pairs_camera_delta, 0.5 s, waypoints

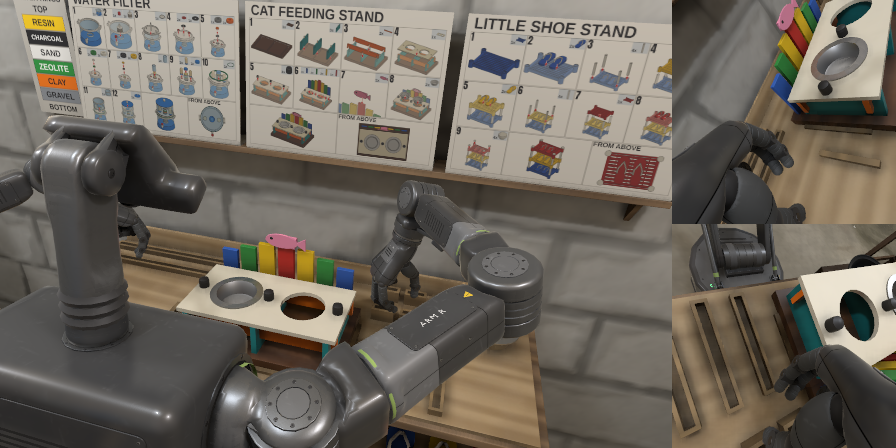R 138 156 1008, 33 75 57, -88 46 -9, 36, tips 15 21 124, 23 72 125, 6 72 125, -10 40 66, -21 39 60. L -455 63 1043, -3 88 47, -88 21 -44, 38, tips 15 -20 124, 23 -73 125, 7 -73 126, -10 -40 66, -21 -40 60. Base. Camera 1510, 3 -88 -47

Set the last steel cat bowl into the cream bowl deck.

R: position x=+158 y=+62 z=+33 rotation rx=-0.3 ry=+6.5 rz=-1.5 grip=-1 thumb thumb_x=+0 thumb_y=+0 thumb_z=+0 index index_x=+0 index_y=+0 index_z=+0 middle middle_x=+0 middle_y=+0 middle_z=+0 ring ring_x=+0 ring_y=+0 ring_z=+0 little little_x=+0 little_y=+0 little_z=-1 | L: position x=+1 y=+0 z=+0 rotation rx=+0.0 ry=+0.0 rz=+0.1 thumb thumb_x=+0 thumb_y=+1 thumb_z=+0 index index_x=+0 index_y=+0 index_z=+0 middle middle_x=+0 middle_y=+0 middle_z=+0 little little_x=-1 little_y=+0 little_z=+0 | base forward=+0 left=+0 turn_left=+0.0
